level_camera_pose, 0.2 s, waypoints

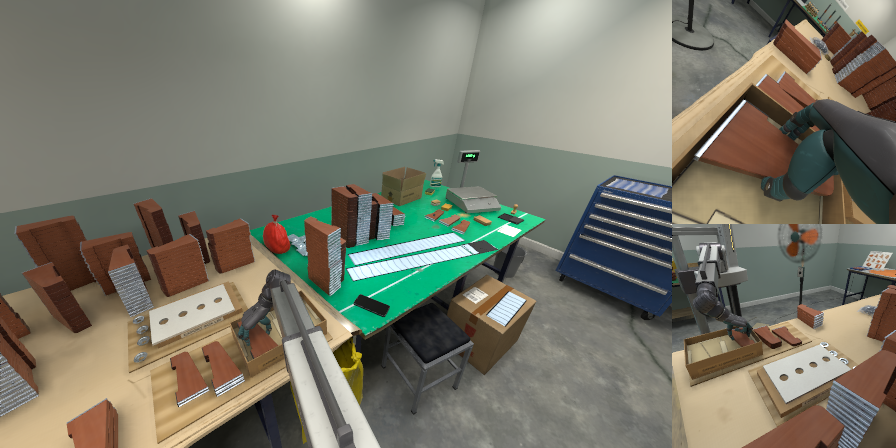R -289 826 660, 0 100 0, -85 0 -53, 59, tips 15 8 123, 24 82 123, 6 82 123, -8 28 64, -17 31 56. Base. Camera 904, 0 48 88, 100 0 0
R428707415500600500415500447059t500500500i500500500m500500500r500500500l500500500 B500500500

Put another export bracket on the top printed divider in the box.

R428708415500600500415500447045t502533492i498480498m499482496r500500499l501500500
